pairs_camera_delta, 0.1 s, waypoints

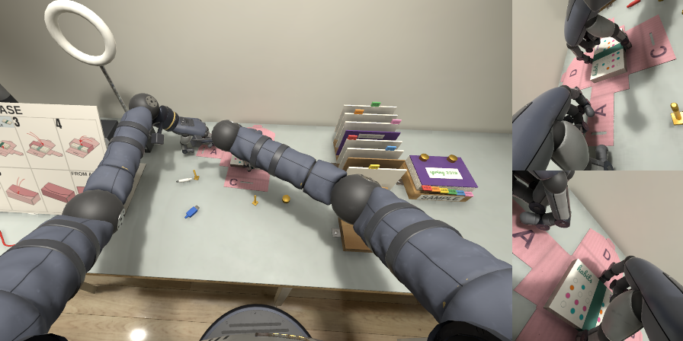R -17 -47 770, 26 60 76, 14 -80 59, 53, tips 15 0 125, 15 90 125, 6 45 63, -10 43 56, -22 42 51. L -180 -67 789, 5 59 81, -96 26 -13, 27, tips 16 -18 107, 16 -76 107, 6 -44 74, -10 -40 66, -21 -39 59. Base. Camera 1409, 0 -59 -81

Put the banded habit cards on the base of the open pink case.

R: position x=+0 y=+0 z=+0 rotation rx=-0.1 ry=+0.0 rz=+0.0 grip=+5 thumb thumb_x=+0 thumb_y=-4 thumb_z=+0 index index_x=+0 index_y=+5 index_z=+0 middle middle_x=+0 middle_y=+0 middle_z=+1 ring ring_x=+0 ring_y=+0 ring_z=+1 little little_x=+1 little_y=-1 little_z=+1 | L: position x=+4 y=-7 z=+15 rotation rx=+0.3 ry=+1.5 rz=+1.5 thumb thumb_x=-1 thumb_y=+0 thumb_z=+0 index index_x=+0 index_y=+0 index_z=+0 middle middle_x=+0 middle_y=+0 middle_z=+0 ring ring_x=+0 ring_y=+0 ring_z=+0 little little_x=+0 little_y=+0 little_z=+0 | base forward=+0 left=+0 turn_left=+0.0
